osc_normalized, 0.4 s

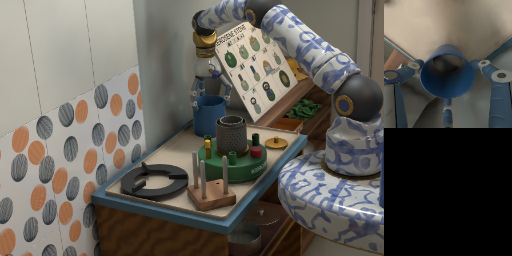R 600 -278 907, 0 -1 -100, 97 25 0, 97, tips 0 -59 146, 48 27 146, -49 27 146. Base. Camera -292 1380 1610, 46 -80 -39, -88 -48 -6

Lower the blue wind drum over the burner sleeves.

[-0.059, 0.069, 0.225, 0.000, 0.000, 0.000, -0.16, 0.000, 0.000, 0.000, 0.000, 0.000, 0.000, 0.000, 0.000, 0.000, 0.000, 0.000, 0.000]
